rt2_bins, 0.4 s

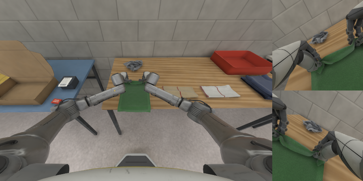R 771 -71 35, 26 15 -96, 97 0 26, 1, tips 17 40 135, 26 56 136, 10 59 137, -11 52 132. L 764 88 35, 26 -14 -96, -97 -1 -26, 2, tips 18 -44 133, 24 -62 136, 6 -61 135, -11 -56 132. Base. Head 0 49. Camera 135 0 622, 66 0 -75, 0 -100 0

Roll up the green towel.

0 126 126 134 130 89 123 255 128 128 128 128 128 128 128 128 128 128 128 128 126 130 134 127 91 134 255 128 128 128 128 128 128 128 128 128 128 128 128 128 128 128 128 128
